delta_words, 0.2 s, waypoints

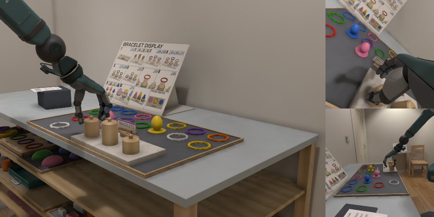R -208 265 1010, 0 100 0, 81 0 59, 49, tips 16 14 125, 24 78 125, 6 78 125. Base. Camera 1135, 0 23 97, 100 0 0

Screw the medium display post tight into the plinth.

R left 26 up 1 near 15 ccw 1 close 5t499504499i500500500m500500499 B500500500
